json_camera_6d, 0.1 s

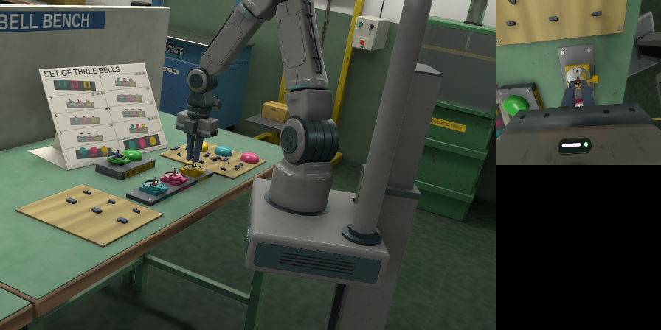R -156 -23 1653, -15 93 33, 88 27 -38, 11. Base. Camera 595, 15 -93 -32
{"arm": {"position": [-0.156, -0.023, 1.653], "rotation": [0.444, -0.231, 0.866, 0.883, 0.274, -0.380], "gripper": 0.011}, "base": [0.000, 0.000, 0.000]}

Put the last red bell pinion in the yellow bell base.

{"arm": {"position": [-0.157, -0.014, 1.657], "rotation": [0.444, -0.231, 0.866, 0.884, 0.274, -0.380], "gripper": 0.006}, "base": [0.000, 0.000, 0.000]}
